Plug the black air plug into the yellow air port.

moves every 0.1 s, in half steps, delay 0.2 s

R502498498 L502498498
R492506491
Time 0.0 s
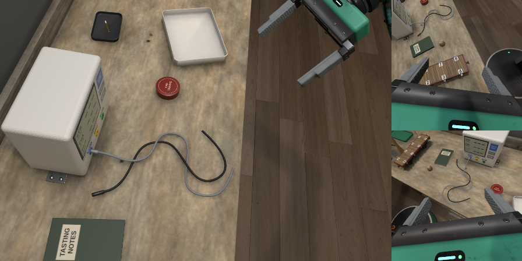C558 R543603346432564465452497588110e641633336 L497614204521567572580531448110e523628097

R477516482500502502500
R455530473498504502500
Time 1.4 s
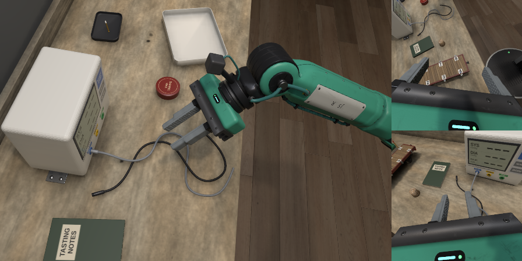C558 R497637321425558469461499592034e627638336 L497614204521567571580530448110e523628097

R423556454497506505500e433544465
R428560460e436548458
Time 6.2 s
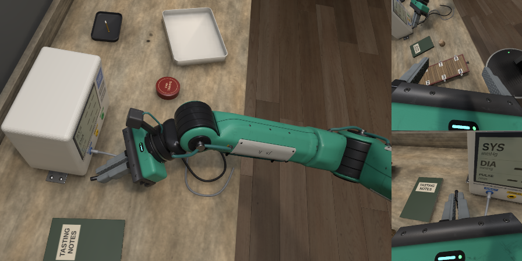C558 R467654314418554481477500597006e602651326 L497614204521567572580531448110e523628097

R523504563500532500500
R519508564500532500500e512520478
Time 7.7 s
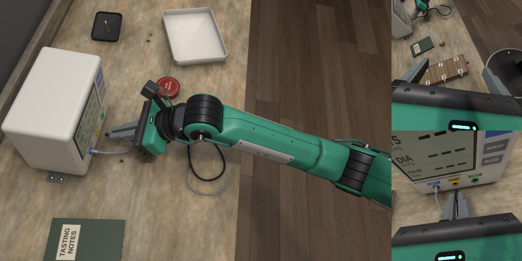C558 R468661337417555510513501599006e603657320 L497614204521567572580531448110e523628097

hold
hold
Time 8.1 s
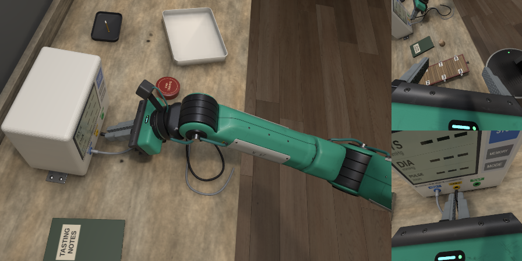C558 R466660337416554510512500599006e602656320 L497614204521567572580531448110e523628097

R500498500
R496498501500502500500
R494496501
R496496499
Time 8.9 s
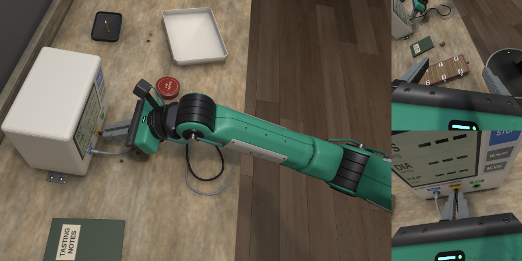C558 R465660338417554511513500599006e599656320 L497614204521567572580530448110e523628097

hold
hold
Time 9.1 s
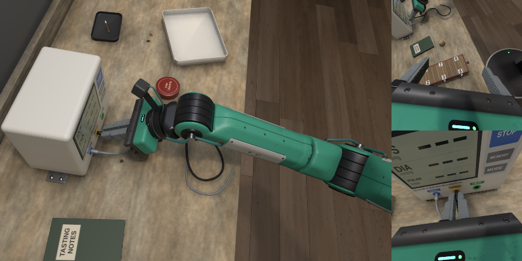C558 R464660338417554511513500599006e599656320 L497614204521567572580531448110e523628097

R496498499500500500500
R492498499
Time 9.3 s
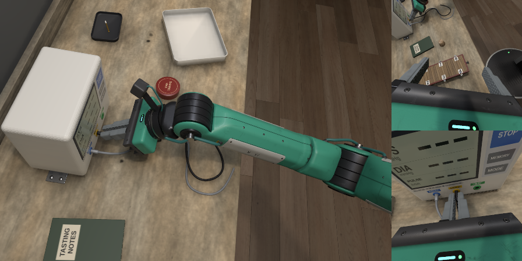C558 R464660338417554511513500599006e599656320 L497614204521567572580531448110e523628097

R492498499
R492498499
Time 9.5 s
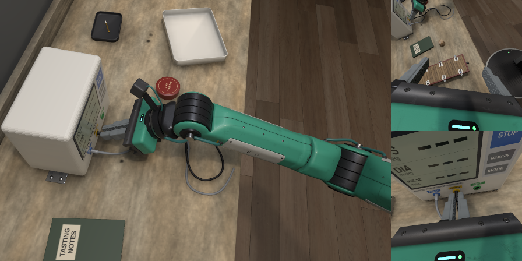C558 R463660338417555511513500599006e598656320 L497614204521567572580531448110e523628097

R490498500
R490498500
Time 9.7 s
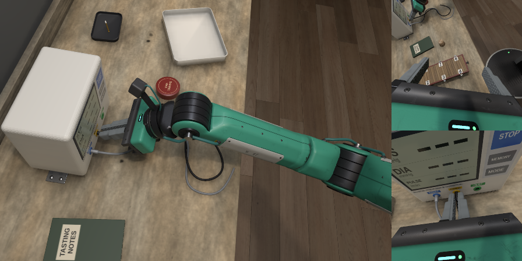C558 R463660338417555511513500599006e598656320 L497614204521567572580531448110e523628097

R488498500
R488498500
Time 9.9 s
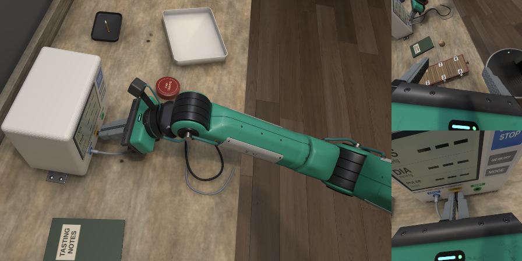C558 R463660338417555511513500599006e597656320 L497614204521567572580531448110e523628097

R488498500
hold
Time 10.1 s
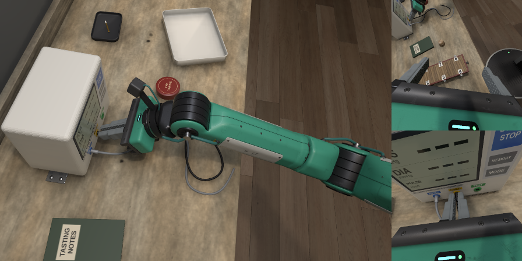C558 R462660338417555511513500599006e596656320 L497614204521567572580531448110e523628097

hold
R498498498
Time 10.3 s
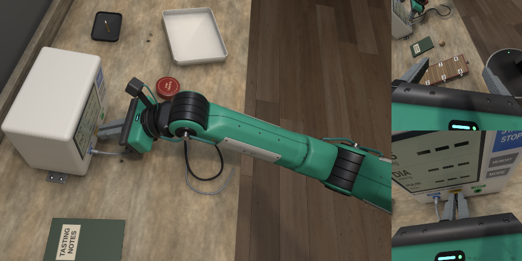C558 R462660338417555511513500599006e596656320 L497614204521567572580531448110e523628097

R502498498
R504498499
R506498499
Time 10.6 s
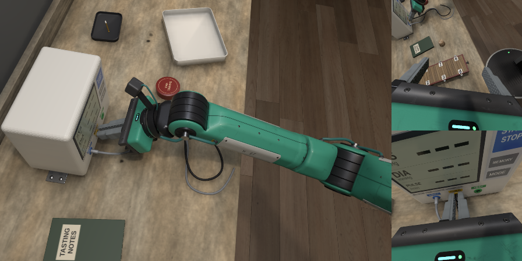C558 R462660338417555511513500599006e597656319 L497614204521567572580531448110e523628097

hold
hold
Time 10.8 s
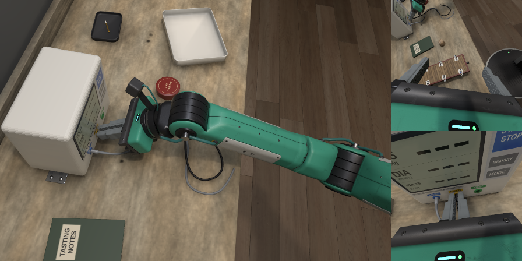C558 R462660338417554511513500599006e597656320 L497614204521567572580530448110e523628097

R504498497
R502498498500500498520
hold
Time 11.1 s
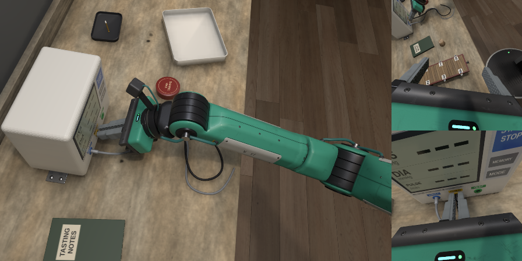C558 R462660338416554511513500599006e597656319 L497614204521567572580531448110e523628097

R502498498500500500500
hold
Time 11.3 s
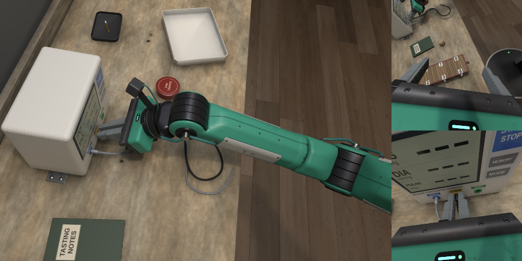C558 R462660338417555511513500599026e597656320 L497614204521567572580531448110e523628097

R504494499
R510480498
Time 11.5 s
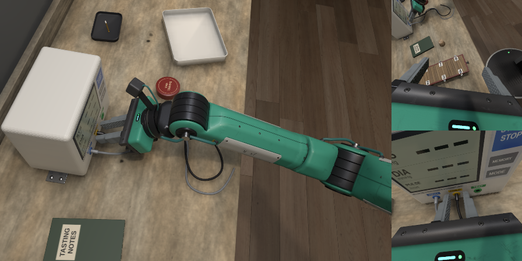C558 R462660338417554511513500599026e597656319 L497614204521567572580530448110e523628097

R516464497
R526444496
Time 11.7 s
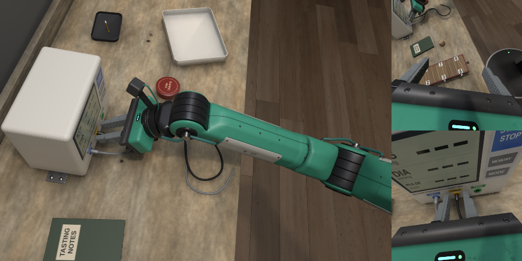C558 R463659338417554511513500599026e597656320 L497614204521567572580530448110e523628097

R536428496
R542418495
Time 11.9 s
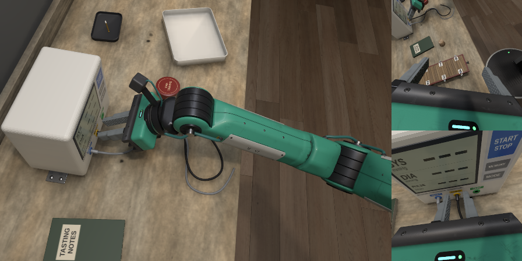C558 R465654338417554511513500599026e599655322 L497614204521567572580530448110e523628097

R542420495500500500534
R540422495
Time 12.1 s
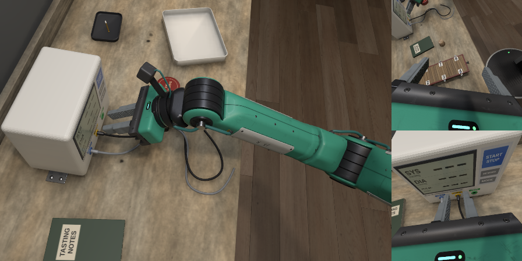C558 R468647338417554511513500599026e600653323 L497614204521567572580530448110e523628097

R538428495
R530442495
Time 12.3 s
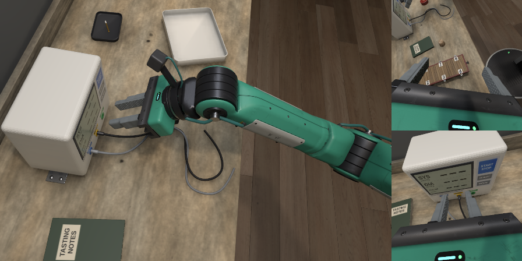C558 R474637337417554511513500599056e603650327 L497614204521567572580531448110e523628097

R522458496
R512478498
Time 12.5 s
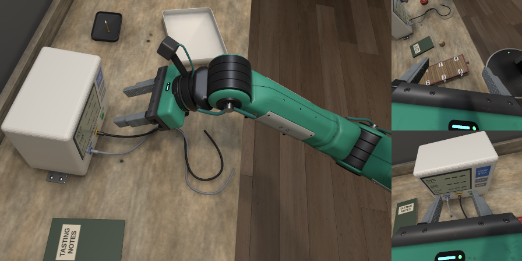C558 R477631337417554511513500599060e603649329 L497614204521567572580530448110e523628097

hold
hold
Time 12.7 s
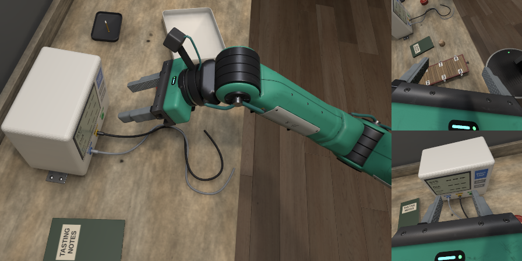C558 R478628336417554511513500599060e604647330 L497614204521567572580531448110e523628097

hold
hold
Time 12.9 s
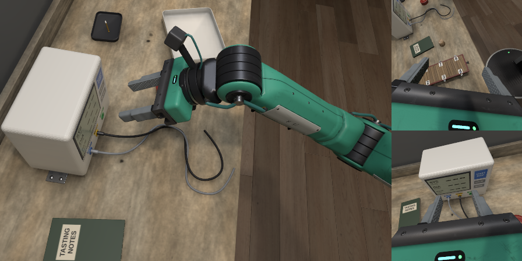C558 R478628337417554511513500599060e604647330 L497614204521567572580530448110e523628097

hold
hold
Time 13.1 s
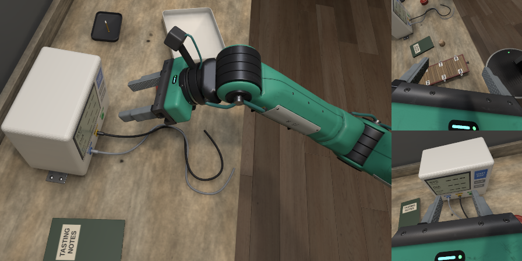C558 R478628337417554511513500599060e604647330 L497614204521567572580530448110e523628097

hold
hold
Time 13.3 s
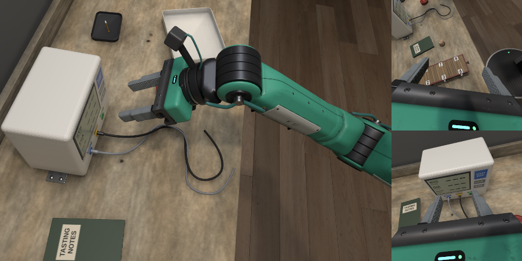C558 R478628337417554511513500599060e604647330 L497614204521567572580531448110e523628097

hold
hold
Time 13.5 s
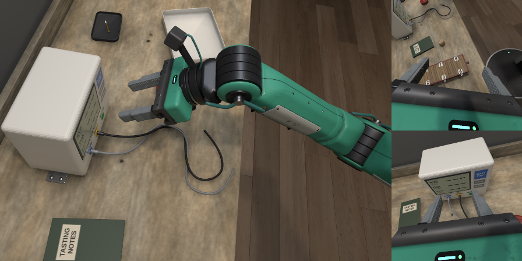C558 R478628337417554511513500599060e604647330 L497614204521567572580531448110e523628097

done
